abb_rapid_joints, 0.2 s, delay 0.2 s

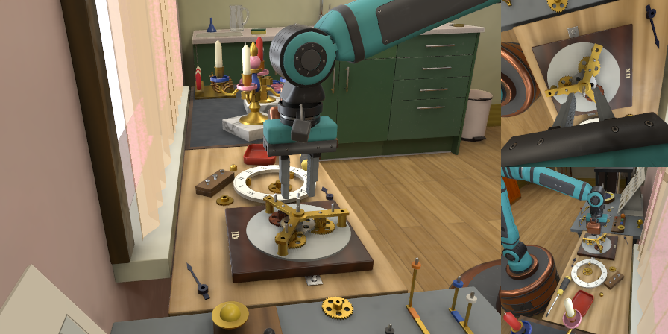R joints -25 5 104 0 70 92, 639 263 102, 1 0 -100, 92 38 1, 33. Camera 548 897 417, 24 -89 -39, -97 -25 -3
MoveAbsJ [-24.5,5.3,104.2,-0.2,70.1,92.2], vmax, fine, tool0;
g_MoveTo 33.4;

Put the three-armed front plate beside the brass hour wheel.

MoveAbsJ [-24.5,6.2,106.9,0.2,66.7,93.4], vmax, fine, tool0;
